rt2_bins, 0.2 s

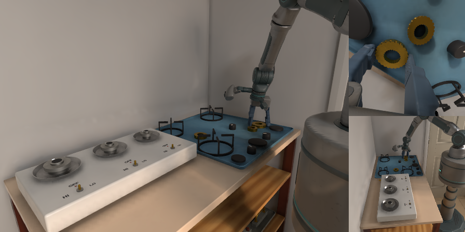R 603 -312 19, 20 -5 -98, 67 73 10, 68. Base. Camera -102 596 387, 81 -51 -28, -54 -84 -3

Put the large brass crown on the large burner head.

0 128 129 134 128 128 128 76 128 128 128
